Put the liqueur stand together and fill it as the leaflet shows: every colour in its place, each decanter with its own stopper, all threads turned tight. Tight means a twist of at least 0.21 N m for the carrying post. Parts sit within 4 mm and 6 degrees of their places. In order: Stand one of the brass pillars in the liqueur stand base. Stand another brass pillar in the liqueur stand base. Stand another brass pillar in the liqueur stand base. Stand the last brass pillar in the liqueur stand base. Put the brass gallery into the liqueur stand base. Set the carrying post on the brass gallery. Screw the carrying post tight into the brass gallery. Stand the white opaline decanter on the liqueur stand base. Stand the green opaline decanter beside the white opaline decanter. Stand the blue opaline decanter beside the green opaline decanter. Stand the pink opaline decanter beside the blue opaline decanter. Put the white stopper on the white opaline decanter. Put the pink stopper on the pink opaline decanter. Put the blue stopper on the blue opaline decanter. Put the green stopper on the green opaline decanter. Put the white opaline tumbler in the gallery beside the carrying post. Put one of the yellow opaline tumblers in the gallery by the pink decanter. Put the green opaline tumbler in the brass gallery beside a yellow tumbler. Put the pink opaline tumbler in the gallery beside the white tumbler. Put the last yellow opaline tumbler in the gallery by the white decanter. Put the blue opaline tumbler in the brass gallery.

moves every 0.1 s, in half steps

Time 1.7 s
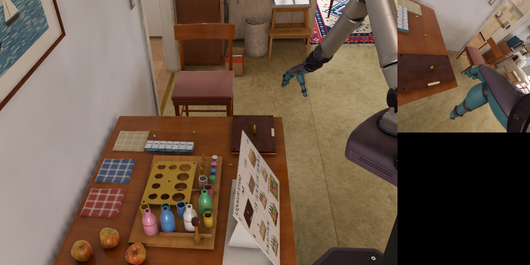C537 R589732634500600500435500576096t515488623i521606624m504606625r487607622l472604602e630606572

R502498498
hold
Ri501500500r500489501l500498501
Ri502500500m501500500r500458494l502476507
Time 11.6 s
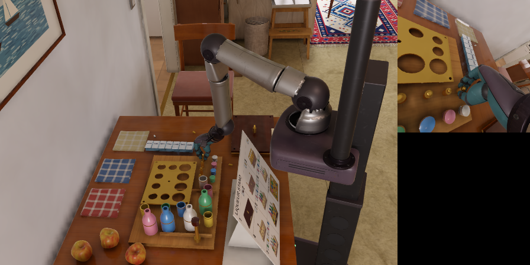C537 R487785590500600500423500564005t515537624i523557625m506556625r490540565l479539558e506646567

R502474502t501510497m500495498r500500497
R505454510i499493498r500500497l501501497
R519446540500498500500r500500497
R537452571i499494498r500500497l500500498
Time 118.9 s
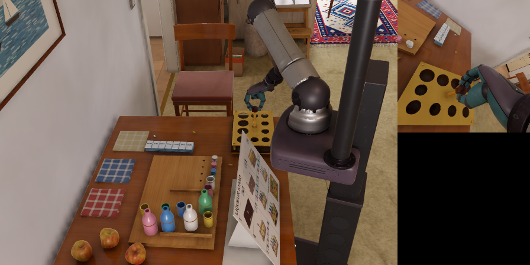C537 R547755636500600500410500544022t515528624i524565625m506565625r490541558l479540553e546628595

R500498498502626500500m500487495r500501498l500501498
R500498498502628500500
R500498498502628500500
R500498498500628498500r499502499l500501499e386506421
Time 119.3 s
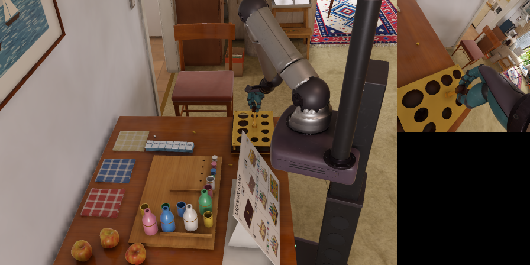C537 R547755636500600500458500591022t515528624i524565625m506565625r490541556l478541551e539623587

R502498498500626498500
R502498500500626498500
R502498500502626498500
R500498500502628498500
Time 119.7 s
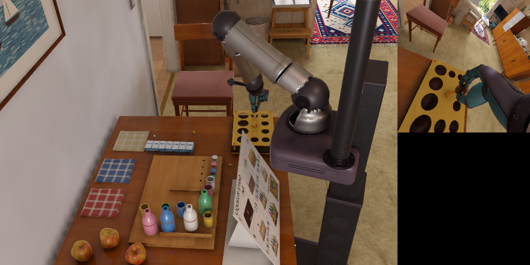C537 R547755636500600499533501594022t516528624i524565625m506565625r490543556l478542550e516628570

R498498500502628498500t501525491i498488496m500489495e384616395
R498498500500626500500t500521493i498490497m500491496
R500498500500626498500t501524491i498488496m500489495
R500500500500626498500t502527490i498487496m499487495
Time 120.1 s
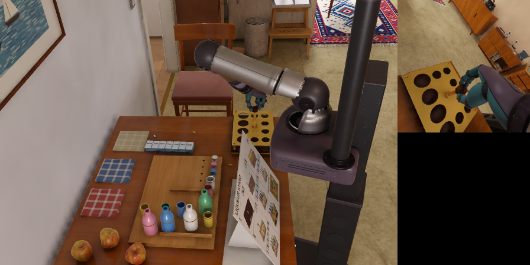C537 R546755637499600501593500536022t515528624i524565625m507565625r490543556l478542550e501647557

R502500500498628498500t503528489
R502498500498628500500m499486494
R502498500498624502500t503527490i497486495
R502498498498606502500
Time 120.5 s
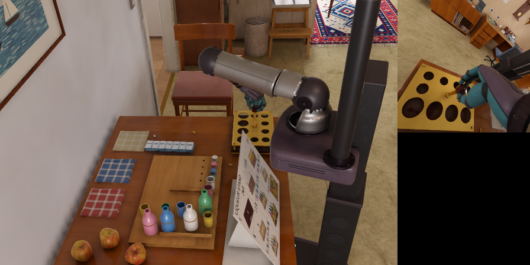C537 R546755637500600501592500461022t515529624i524565625m506566625r490543556l478542550e503658568

R502498498498582502500
R502498498500550500500
hold
hold
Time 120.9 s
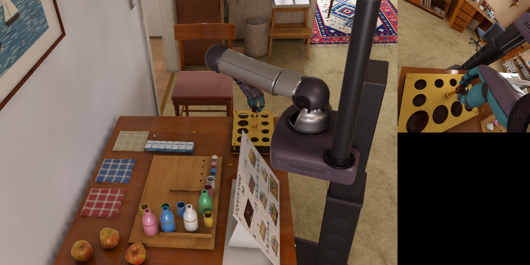C537 R546755637501600500577500436022t515529624i523565625m506566625r490543556l478542550e509660576

R502498498500500502500
hold
hold
R500498498500498500500t502521493i499489497m500489496
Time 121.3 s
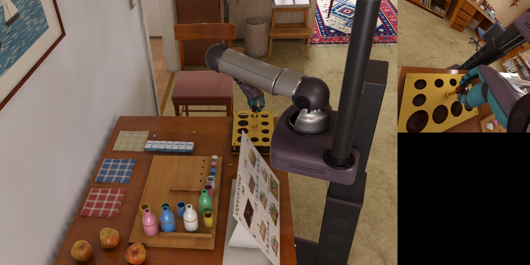C537 R547755637500600500577500436022t515529624i523565625m506566625r490543556l478542550e509660577

R500498498500492500500t501507498i500496499m500496499
R500498498500474500500t500499500i500501500m500501500
R500498498500450500500t500497500i499503500m500503500
R500498498500420500500t499496500i499505500m500505500
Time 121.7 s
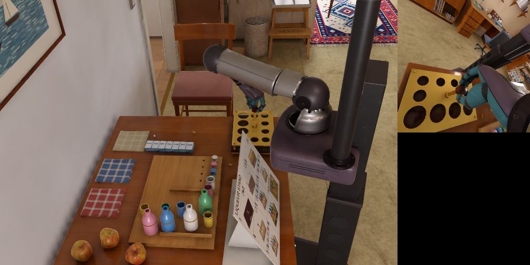C537 R546755637500600500588500452027t515526624i523568625m506568626r490543556l478542550e507659574

R500498498500394500500t499493500i500507500m500507500r500498504l501498504e454474416
R500498496500378500500t500495500i500505500m500505500r500499504l500499503
R502498496500372500500i500502500m500502500r500498507l501498506
R502498496502370498500t501500500i500499500m500499500l500499502
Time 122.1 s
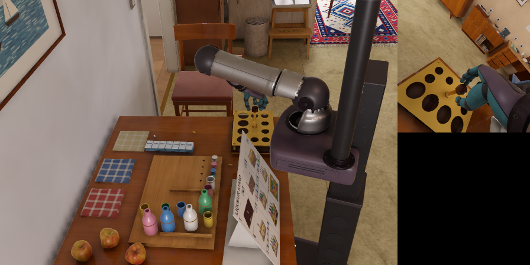C537 R546755637499600499598501522038t515521624i523573625m506573626r490541561l478540555e500653560

R502498498502370498500r500500504l500500502
R502498496502370498500r500500502l500500502
R504498498500372500500r500500502
R504498498500372500500r500500502
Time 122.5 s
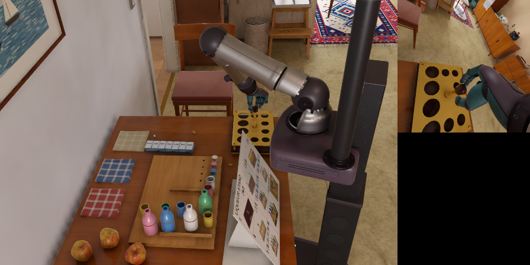C537 R547755636501600499554501584036t515521624i523572625m506572626r490541565l478540558e506637561

R502498500502372502500r500500502l501500502e641404619
R498498498502370502500
R496498498502370504500
R498496496500372504500l500499501
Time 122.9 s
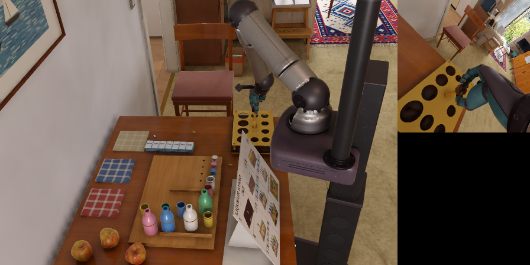C537 R547755636502600500479500598036t515521624i523572625m506572626r490541566l479540559e530624581

R500496498500374504500e638486579
R502496500500376504500
R502498498500376502500
R504500496498376502500e551530542
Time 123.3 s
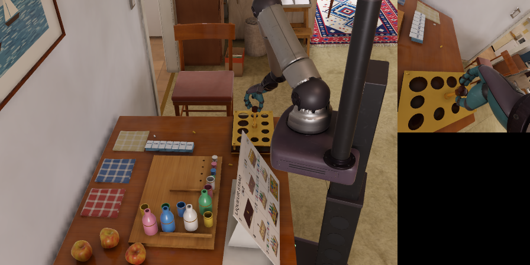C537 R546755637501600501418500557036t515521624i523572625m506572626r490541566l478539560e550622593

R506500496498374502500
R508500497498372500500
R508500499498372500500
R506500498498372500500
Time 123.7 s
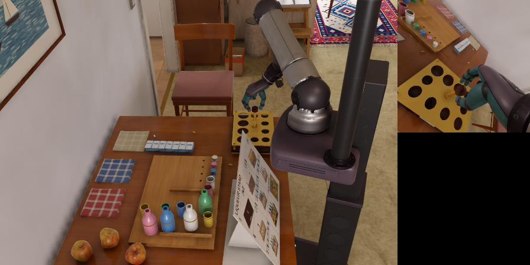C537 R546755636500600501401500484036t515521624i523572625m506572626r490541566l478539560e552630598

R506500498498372498500
R504498498498388498500
R504498500498410498500
R502498500498444500500
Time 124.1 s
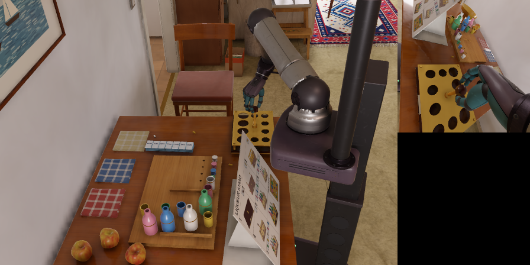C537 R547755637500600500431500428036t515521624i523572625m506572626r490541566l478539560e548639601

hold
R502498498500492500500
hold
hold
R502500498500502500500t500503500i500496500m500496500
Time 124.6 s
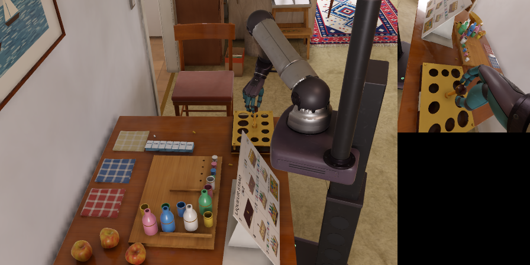C537 R547755637500600500436500423036t515521624i523572625m506572626r490541566l478539560e546641601

R502500498500506500500t500505500i500495500m500494500
R502500498500510500500i500495500
R502498498500516500500t500504500i500495500m500494500
R502498498502532500500t500504500i500494500m500499500
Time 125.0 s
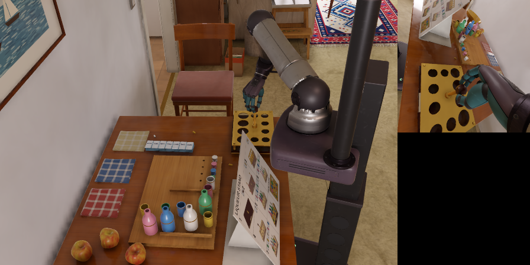C537 R547755637500600500432500426026t515526624i524567626m506567626r490541566l478539560e547641601

R502498498502552500500t500501500i500499500
R502498498502578500500t501510497i499494498m500493497r500500499l501501499e527462494
R500498498500596500500t502521493i498490496m500487494r500500497l501500497
R500498498500608500500i498489497m500487495
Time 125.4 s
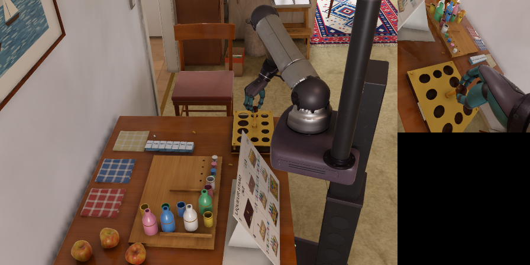C537 R547755637500600500412500452024t515528624i524566626m506567626r490541566l479539559e550636600

R502496498500614502500i498489497r500500497l501500497
R500496498502614502500r500500497l501500497
R500496498502614500500t502521493i498489496
R500496498502614500500t502524492i498488496m499487495r500500497l500500498
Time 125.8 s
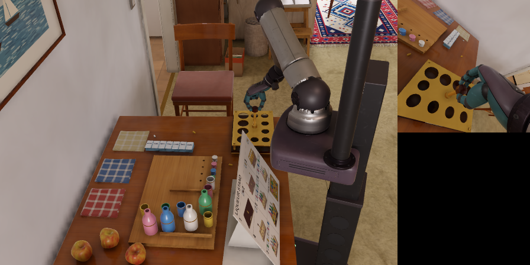C537 R547755636500600500404500527022t516528624i524565625m506565625r490540561l479539555e553627596

R500496498500612500500t503527490i498486495m499486494r500500497l500500498
R502496498500604500500t503529489m499486494l500500498
R502496498500590500500r500501497l500501498
R502496498500570498500
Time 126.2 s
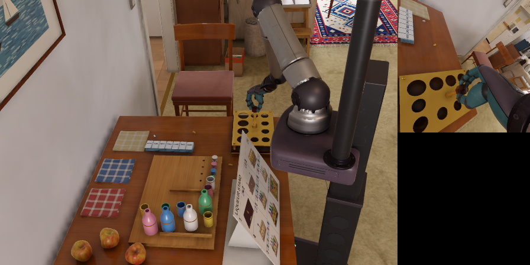C537 R547755636500600500438500579021t516528624i524564625m505565625r490540558l479539553e549622591

R502496498502552498500t502521493i498489496m500489495r500501498l500501499
R502496498502540500500t502519494i498490497m500490496r500501499l500501499
R502496498502536500500t503521493m500489495
R502496498500536500500t503524492i498488496m500487495r499501499l500501499
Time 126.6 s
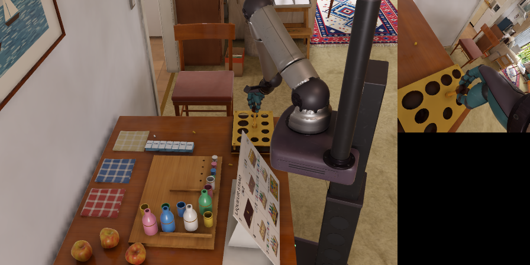C537 R547755636500600500461500592022t515528624i524565625m506566625r490542557l478541551e542621588

R502496498500536500500t503519494i498490497m500489496r499501499
R502498498500538500500
R502498498500536500500t503522492i498488496m500488495
R502498498500536498500t503525491i498487496m500486494
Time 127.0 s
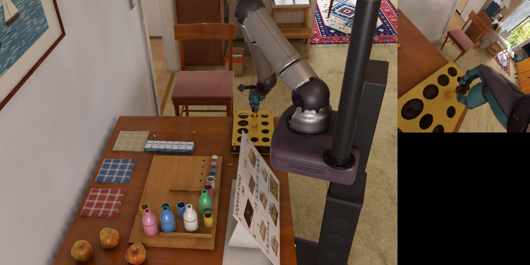C537 R546755636500600500485500599022t515528624i524565625m506566626r490542556l478541551e535622584

R502496498500536498500t503528489i498485495m499485493r500501500
R502496498500536500500
R502496498500538500500t504528489
R502496498500536500500
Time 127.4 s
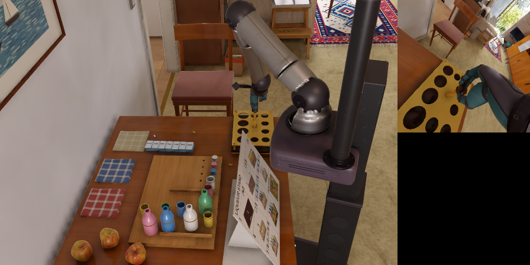C537 R546755636500600500504500600021t514529624i525564625m505566625r490543556l478541551e527624578

R502496498500536500500
R502496498500528500500
R502496498500522500500
R502496498500514498500t508528490
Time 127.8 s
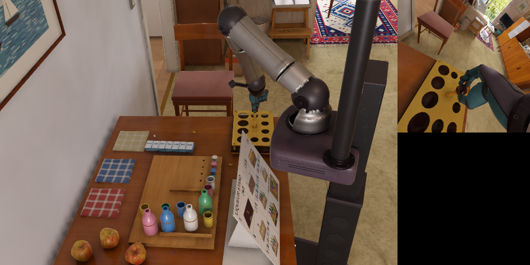C537 R546755636499600500524500597021t512529623i525564625m505566625r490543556l478541551e520626574

R504496498500514498500
R504498498500512498500
R504498498500514500500
R504498498500512500500
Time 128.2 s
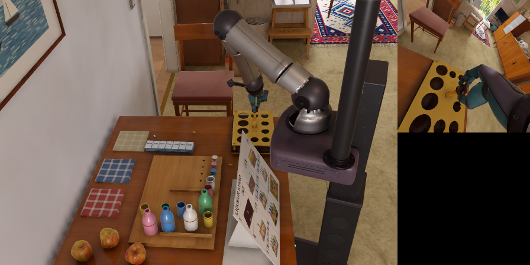C537 R546755636500600500531500595021t513529624i525564625m505566625r490543556l478541551e517628571

R504498498500514500500t509528489i496485495
R504498498500512500500
R504498498500514500500
R504498498500514500500
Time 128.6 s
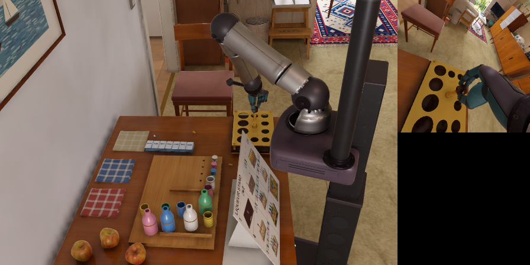C537 R546755636500600500537500593021t513529624i525564625m505566625r490543556l478541551e515630569

R504498498500514500500t510528489
R504498498500512498500
R502498498500500500500
hold
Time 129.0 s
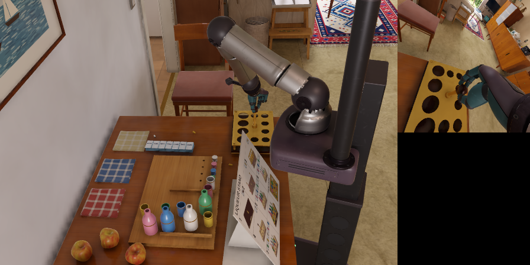C537 R546755636500600500543500590021t513529624i525564625m505566625r490543556l478541551e512631567

Rt511528489i496485494
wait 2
Rt511525491i497486495m501486495
Rt505512497i499493498m501494498
R502496498t500499500i500501500m500501500
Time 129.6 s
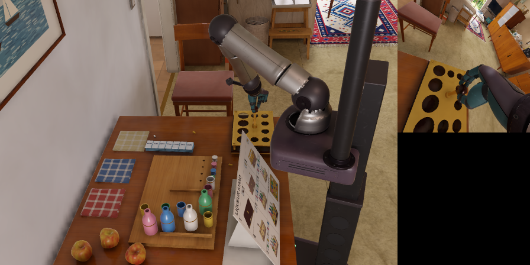C537 R546755636500600500541500591022t513529624i524564625m506566625r490543556l478541551e513630568

R500492498500500500500t500497500i500503500m499502500
R497474492t500496500i499504500m499504500
R489452483500496500500t501492500i499507500m500507500r500499502l500499501
R473440458500490500500t501494500i499507500m501508499r500498506l501498505
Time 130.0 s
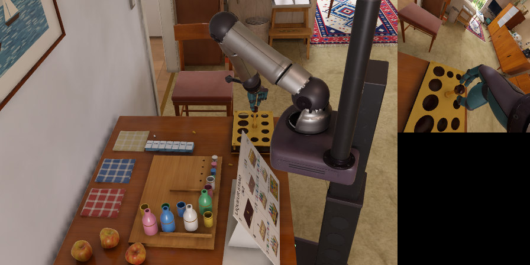C537 R545750635500600500540500592035t513522624i524571625m505572626r490543557l478541551e514627565

R457440432500484500500t502496500i500505500m501504499r500499504l500499504
R443450407500480500500i500501500m501500500r500498506l501498504
R434462396500476500500r500499505l501499504
R431474388500474500500r500498503
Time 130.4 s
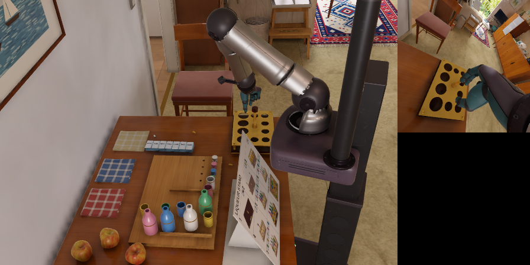C537 R535742619500600500528500596039t515520624i523574625m506574625r490540564l479538557e512618549

R433482388500474500500r500500502l500501503
R433490386500474500500r500500501l500500501
R435492387500474500500l500500501
R435496385500474500500
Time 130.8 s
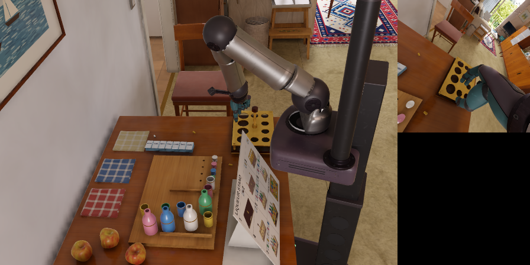C537 R523740599500600501513499599039t515520624i523574625m506574625r490540566l478539559e510615527

R437498385498476500500
R437500385498476500500
R439500383498474500500
R439500383500474500500
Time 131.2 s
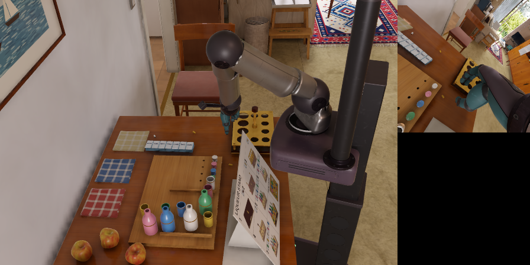C537 R513740581500600500499500600039t515520624i523574625m506574625r490540566l478539559e513616503

R441500383500474500500
R443500383500474500500
R443500381498474502500
R445500381498474502500
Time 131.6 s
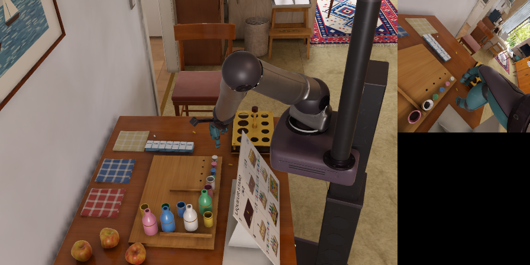C537 R502740560500600501484499599039t515520624i523574625m506574625r490540566l478539559e522620480

R445500381500474500500
R447500379500474500500
R447502379500474500500
R449506380498474500500
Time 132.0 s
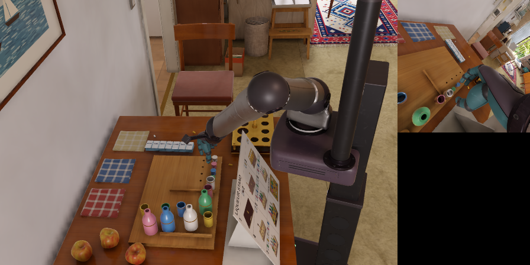C537 R491740536500600501466499594039t515520624i523574625m506574625r490540566l478539559e537625462

R449510380498474500500
R451516380498474500500
R453522380500474500500
R457534384500476500500
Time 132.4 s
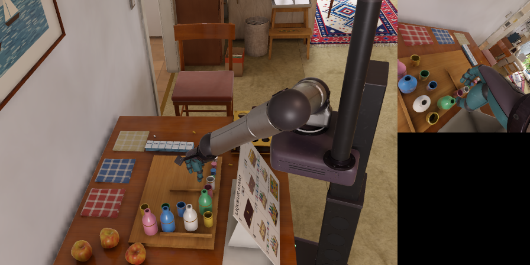C537 R482743515500600500452500588039t515520624i523574625m506574625r490540566l478539559e548631452

R460546393500478500500
R469560413498482500500
R479566438498486500500
R487562465
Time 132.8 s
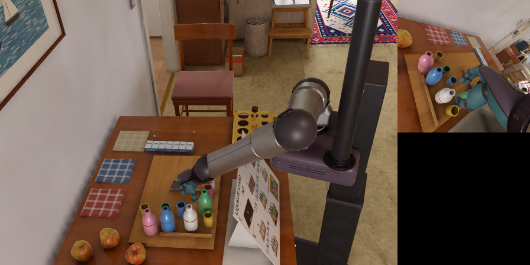C537 R477754500501600500443500582039t515520624i523574625m506574625r490540566l478539559e552642446

R495552484500496502500
R498534494
hold
hold
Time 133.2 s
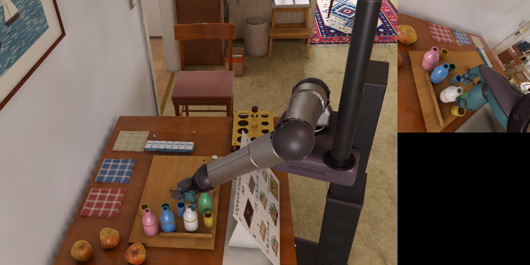C537 R476760499500600501442499582039t515520624i523574625m506574625r490540566l478539559e551648445

hold
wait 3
R502498504
hold
hold
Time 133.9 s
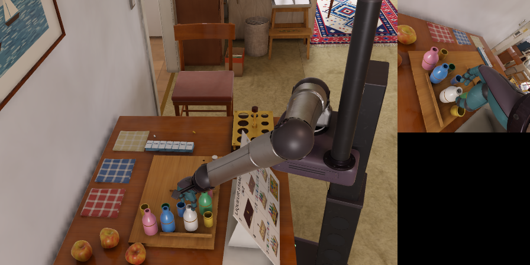C537 R476759499500600500442499582039t515520624i523574625m506574625r490540566l478539559e550648445

hold
R504518502t500505501i500494500m500494500
R504538502t500511501i500488500m500488500
R502542502t500511500i500488500m500488500
R502530502t500503499i500498499m500498499
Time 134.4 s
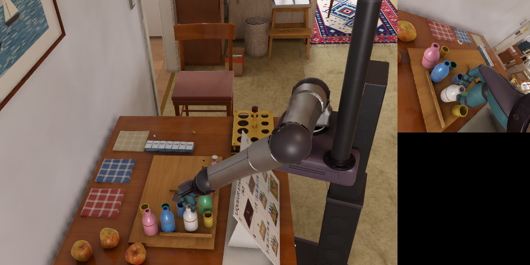C537 R477763499500600500442500582024t515526625i524566626m506566626r490540566l478539559e549651444

R500514502t501508497i500496498m500496498r500500499l500501499
Rt502515496i499494498m500494497r500500497l501500497
Rt502517495i499492498m500492497l501501497
Ri499491498r500500497
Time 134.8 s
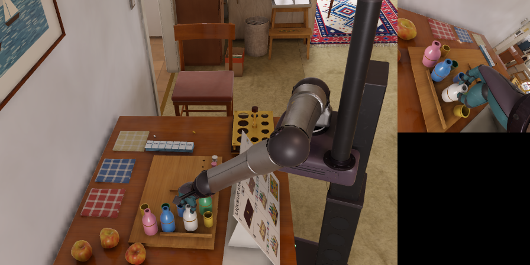C537 R476766499500600500442499582015t515532623i524563625m506561624r490540563l479539557e548653444

Rt502517495i498490497m500494498r500500497l501501498
Rl500500498
Rr500500497l500500498
R502498502l500500498
